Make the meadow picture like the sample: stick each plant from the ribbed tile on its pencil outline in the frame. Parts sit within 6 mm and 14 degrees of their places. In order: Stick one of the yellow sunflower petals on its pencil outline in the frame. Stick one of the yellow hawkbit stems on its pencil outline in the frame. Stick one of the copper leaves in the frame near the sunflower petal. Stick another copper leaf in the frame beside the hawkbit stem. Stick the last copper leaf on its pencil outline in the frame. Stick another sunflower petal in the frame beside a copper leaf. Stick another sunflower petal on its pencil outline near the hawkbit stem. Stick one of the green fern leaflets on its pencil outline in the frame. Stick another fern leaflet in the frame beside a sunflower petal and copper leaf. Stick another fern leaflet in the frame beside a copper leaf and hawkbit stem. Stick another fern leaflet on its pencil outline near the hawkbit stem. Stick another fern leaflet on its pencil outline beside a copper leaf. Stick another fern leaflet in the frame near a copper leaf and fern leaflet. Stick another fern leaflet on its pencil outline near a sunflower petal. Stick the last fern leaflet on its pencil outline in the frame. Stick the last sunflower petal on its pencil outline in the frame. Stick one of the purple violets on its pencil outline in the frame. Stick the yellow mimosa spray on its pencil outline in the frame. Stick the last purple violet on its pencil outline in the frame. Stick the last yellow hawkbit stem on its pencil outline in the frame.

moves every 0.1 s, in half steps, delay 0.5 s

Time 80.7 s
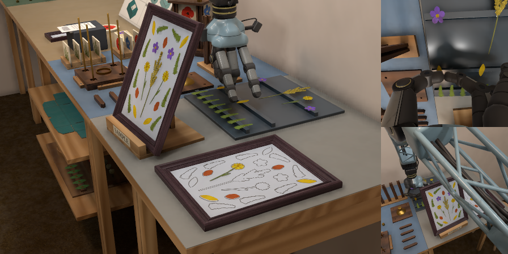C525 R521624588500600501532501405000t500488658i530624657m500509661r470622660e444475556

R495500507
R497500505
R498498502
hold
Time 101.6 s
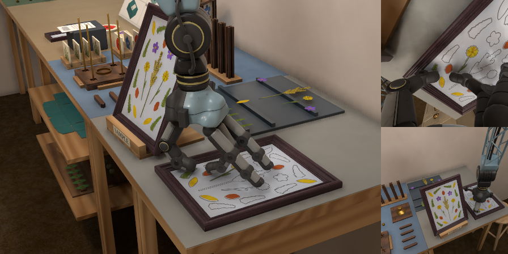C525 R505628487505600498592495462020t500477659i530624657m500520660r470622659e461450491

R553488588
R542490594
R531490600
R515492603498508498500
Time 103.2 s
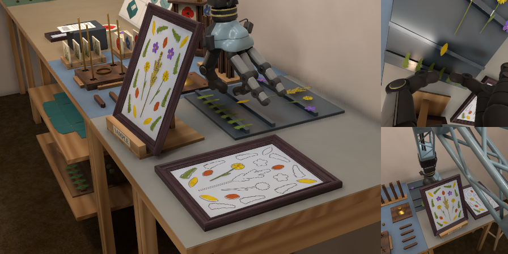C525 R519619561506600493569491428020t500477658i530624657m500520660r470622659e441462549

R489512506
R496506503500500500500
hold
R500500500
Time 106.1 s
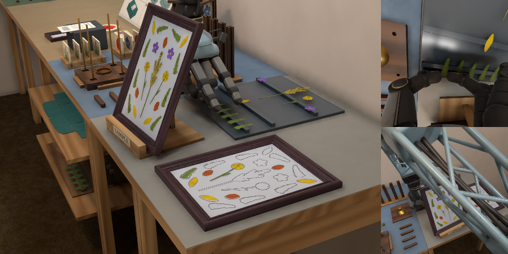C525 R503629575507599490554488416009t500482657i530621660m500515660r470619662e431468562

R500494500t500501500i500502499m500501500r500505496
R500486500t500498500i500504497m500504500
R500482498t500495500i500505496m500506500r500504496
R500486498i500505496m500506500
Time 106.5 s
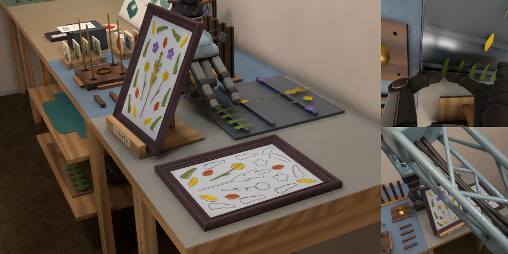C525 R503628575507599490554488417008t500482657i530618663m500513660r470618663e431468562

R500492500r500503497
R502494502r500505496
hold
Rr500503497
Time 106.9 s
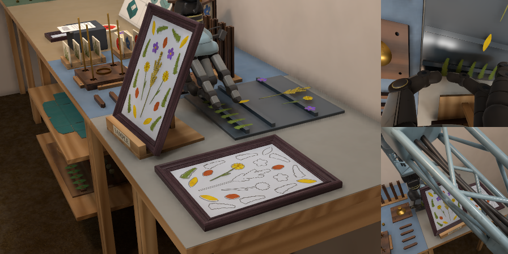C525 R503626575507599490554488417013t500481657i530622660m500517660r470622660e430467561

hold
hold
Rt500503500m500498500
Rt500505500m500495500
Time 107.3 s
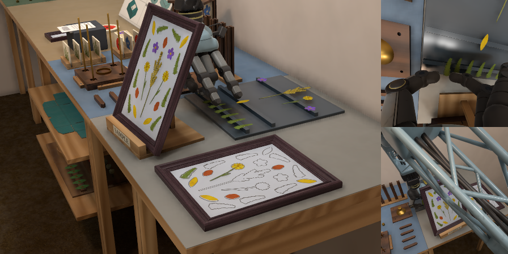C525 R503625575507599490554488417019t500478657i530625657m500520660r470624657e430466561

hold
Rt500504500m500495500
Rm500495500
Rt500503500m500495500
Rt500499500i500498501m500499499r500498502
Ri500497503r500496504
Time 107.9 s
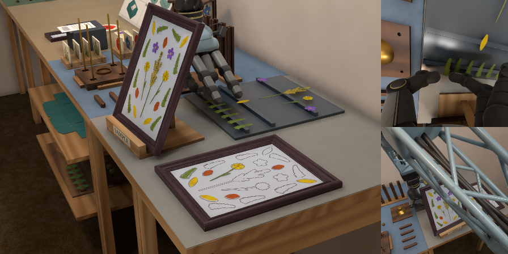C525 R503625575507599490554488417014t500481657i530625657m500518660r470625657e430466561

Ri500496504r500495505
R505494493i500495504r500497503
R512488486i500498501r500499501
R525484471500502500500i500499500
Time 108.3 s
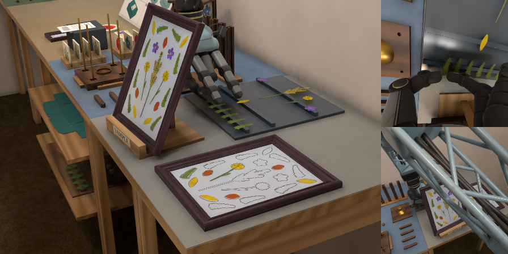C525 R503625575507599490554488417009t500482658i530625657m500514661r470625657e430466561

R528488466i500499501
R516494479
hold
hold
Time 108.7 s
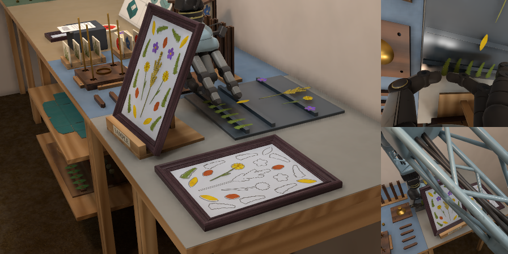C525 R504624574507599490554488417009t500481658i530619662m500514659r470621661e430465560

hold
hold
hold
hold
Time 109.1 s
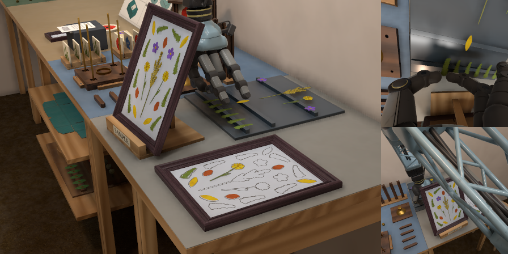C525 R508622569506599490553488416009t500481658i530618662m500514659r470621661e433464557

hold
hold
hold
hold
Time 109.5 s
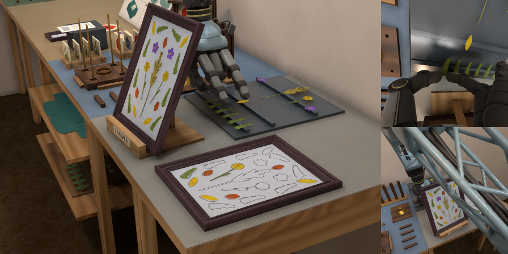C525 R508622570506599490553488416009t500481658i530618663m500514659r470621661e433464557

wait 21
R507496493
R513490483
R526488467500502500500
R539488448502504502500
R550490428502506502500
R554490409502508502500
R549490402502510502500
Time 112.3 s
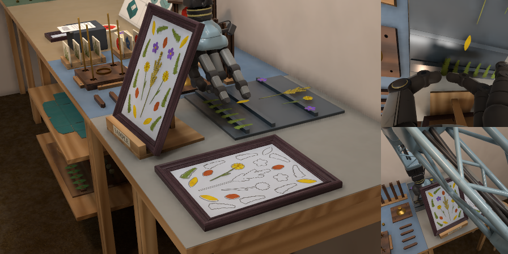C525 R509621568507599490553488416009t500481658i530618663m500514659r470621661e433464556

R544490398502512502500
R535494394502512502500
R527496391504512501500
R519496391504514501500
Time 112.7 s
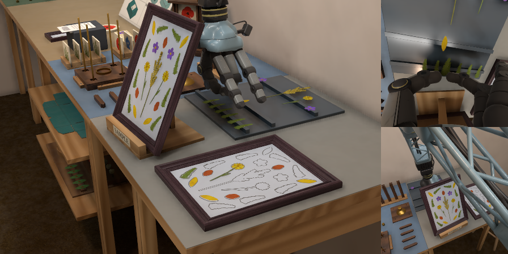C525 R520619553505599491549489414009t500481658i530618663m500514659r470621661e442462548

R512496390504514501500
R504498389502514502500
R496500389502514502500
R486500391502514502500
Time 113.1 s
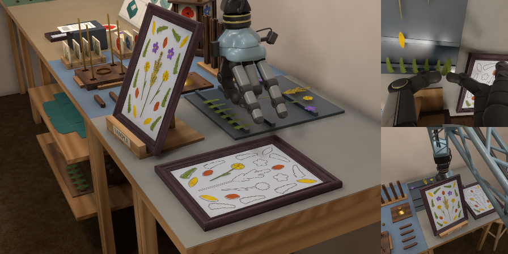C525 R528617531503600493542492409009t500481658i530618663m500514659r470621661e451460534

R478502392504514501500
R470504394504512501500
R464508395502512500500
R455510398502512500500
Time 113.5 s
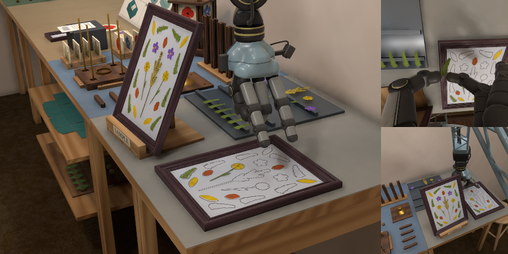C525 R529617507501600495532495405009t500481658i530618663m500514659r470621661e457457520

R448512404502512502500
R443518411502510502500
R443524421502508502500
R452526438502506500500
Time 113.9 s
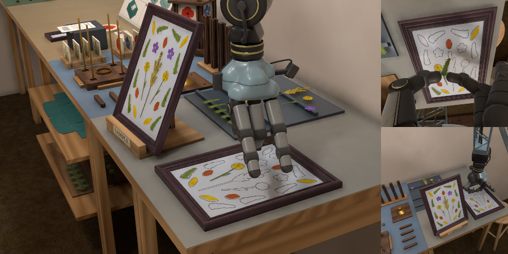C525 R523618483501600498522498403009t500481658i530618663m500514659r470621661e461453504

R464528458502504500500
R480522477
R491516494
R498508498
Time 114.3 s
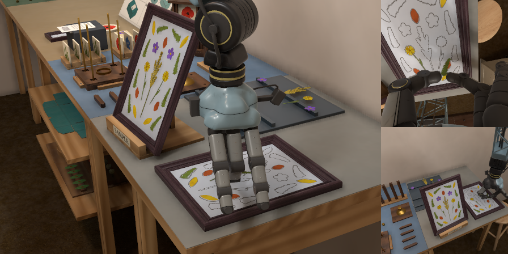C525 R512622463500600500515500401009t500481658i530618663m500514659r470621661e462451488

hold
hold
hold
hold
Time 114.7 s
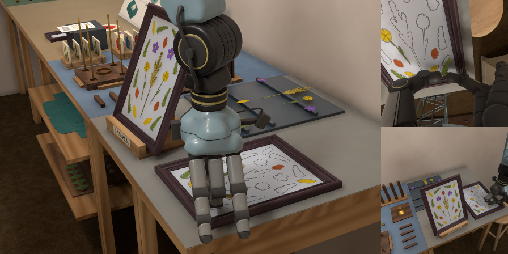C525 R507627457500600501513500401009t500481658i530618663m500514659r470621661e464453480

hold
hold
hold
hold
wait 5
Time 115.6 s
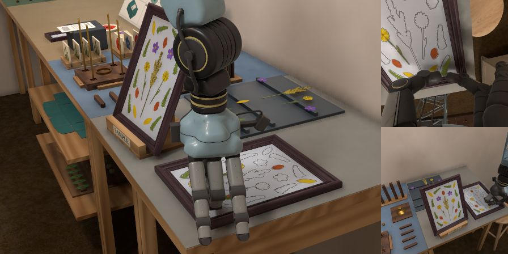C525 R507627457500600500513500401009t500481658i530618663m500514659r470621661e465453480

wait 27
R500510502498496500500
R500518502498492500500
R500518502498494500500
R500510500
R500506500
R500502500
hold
hold
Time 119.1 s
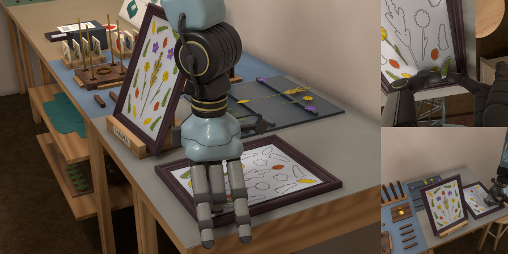C525 R507630458500600499517499401009t500481658i530618663m500514659r470621661e466455480

hold
hold
hold
Rm500501500
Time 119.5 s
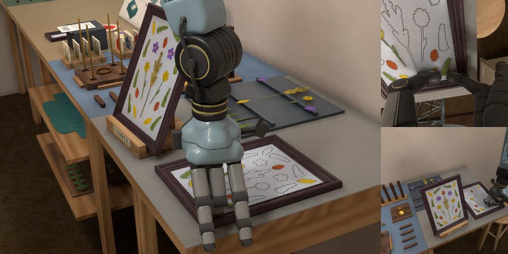C525 R507631458500600499517499401009t500481658i530618663m500514659r470621661e467456480

R500502500t500498500i500503497m500503501r500502498
R500500500t500496500i500506495m500506501r500503497
Ri500507494m500506501r500504496
R500496500m500505500
Rm500504500
R500498500r500503497
hold
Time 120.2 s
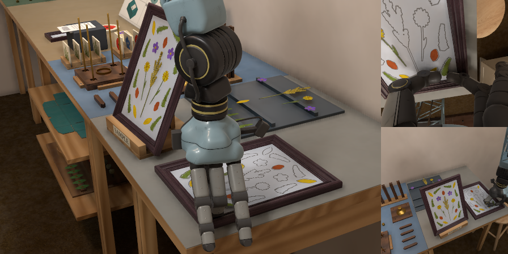C525 R507631458500600499517499401011t500481658i530619662m500515660r470621661e467456480

hold
Rr500503497
Rt500502500m500499500r500506495
R500496500t500505500m500495500
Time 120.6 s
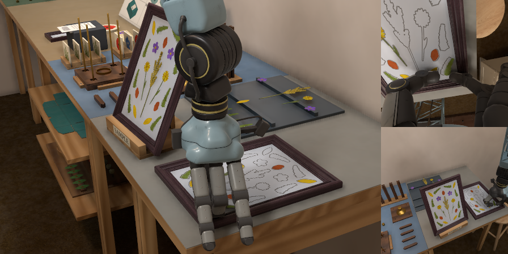C525 R507631458500600499517499401020t500478658i530625657m500521660r470620661e467455481

R500494500
R500496500498504500500m500495500
R500498500496506499500t500503500m500495500
Rt500503500m500495500
Rt500503500m500500499
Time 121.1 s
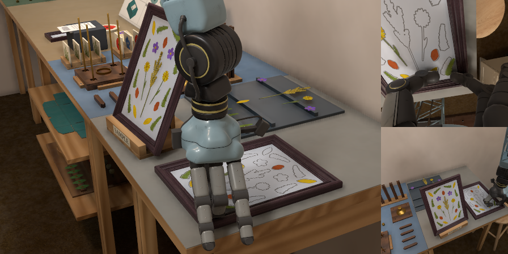C525 R507630458500600499517499401020t500478658i530625657m500522660r470620661e466455481

Rt500499499i500499501m500498499
Rt500499499i500497503r500499501
Ri500495504r500498502
Ri500496503
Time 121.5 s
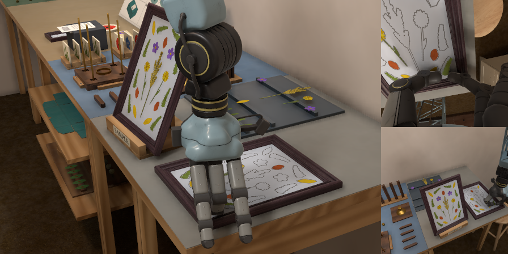C525 R507630458500600497514497401009t500483658i530625657m500515660r470624658e466455483

Ri500498502r500498502
R500504500502498502500i500498502
R498506502504496501500i500497502
R498508500504496501500i500499500r500499501
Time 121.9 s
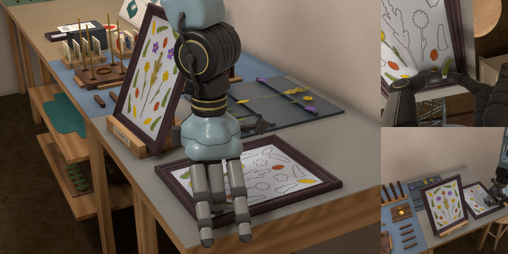C525 R507630458500600497514497401009t500482658i530623658m500515660r470624658e466455483

Ri500499500
R500502500502500500500
Ri500499501
hold
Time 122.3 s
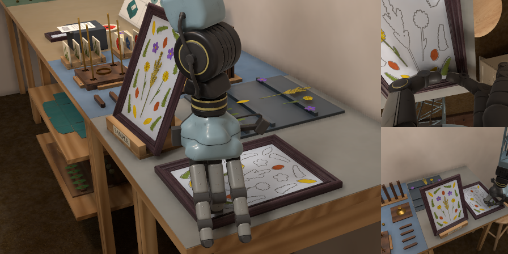C525 R507630458500600498515498401009t500482658i530620662m500514660r470622660e466455481

hold
R498502502
Rm500499500
R500500500m500501500
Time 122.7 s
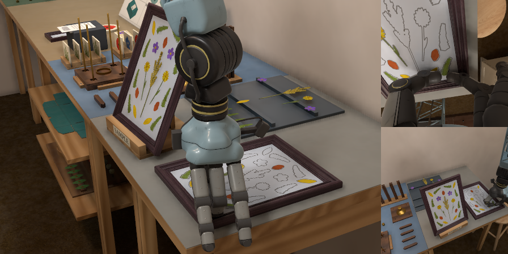C525 R507631458500600500516500401009t500482658i530617662m500514660r470621661e467456479

R500498500t500499500
R500496498t500498500m500502500
R500496500m500502500
R500498500t500497500m500503500
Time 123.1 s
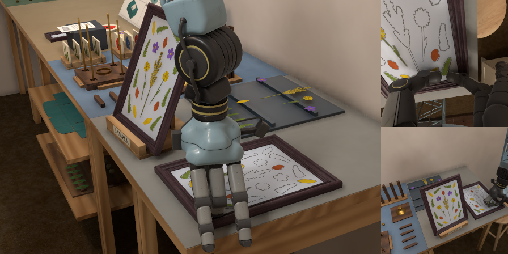C525 R506631458500600500516500401009t500482658i530617663m500514660r470621661e467456479

Rt500498500m500503500
Rm500503500
hold
hold
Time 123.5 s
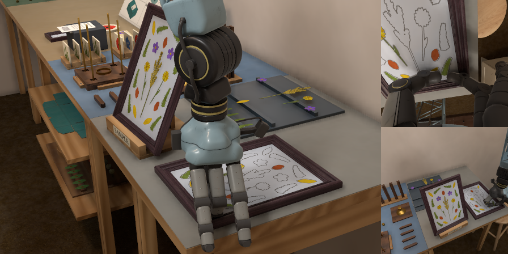C525 R507631458500600500516500401011t500481658i530617663m500515660r470621661e467455479

hold
R500498500487500498500e498502545
R498498502477500496500e495506586
R499502506479500498500m500499499
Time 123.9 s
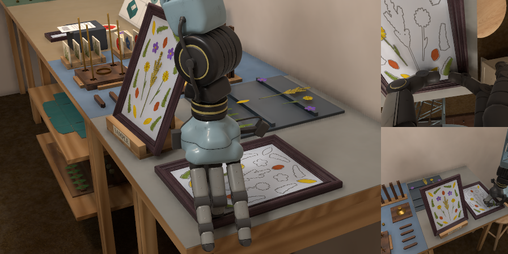C525 R507631458500600500516500401016t500479658i530617663m500519660r470621661e467455479

R500506502
R502506498
Rm500499500
R500504500
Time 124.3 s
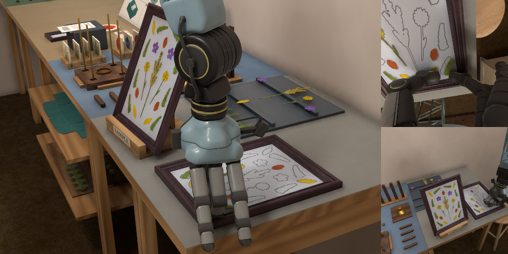C525 R507631457501600495516495402017t500479658i530617663m500519660r470621661e466456488

hold
Rt500499502
Rm500500501
hold
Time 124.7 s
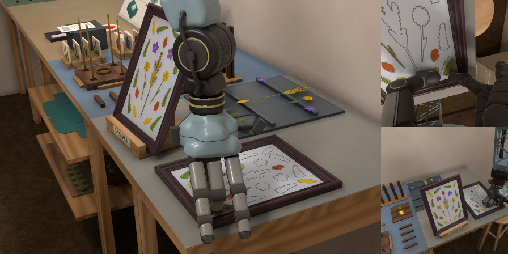C525 R506631458501599488516488402016t500479657i530617663m500519659r470621661e466457493

Rt500498503
hold
hold
hold
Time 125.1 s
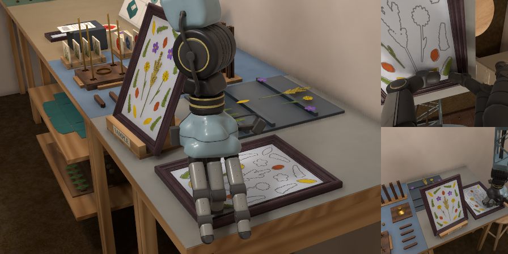C525 R506631458501599488516488402015t500480657i530617663m500518660r470621661e466457493

hold
hold
Rt500497503
hold
hold
Rm500499499
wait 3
Rt500497502
hold
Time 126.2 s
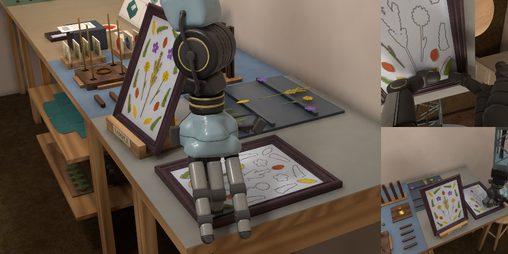C525 R506631458501599488516488402016t500479658i530617663m500518660r470621661e466457493

hold
Rt500496503m500501501
hold
Rt500501501i500508494r500504496
Rt500504501
hold
Rt500504501
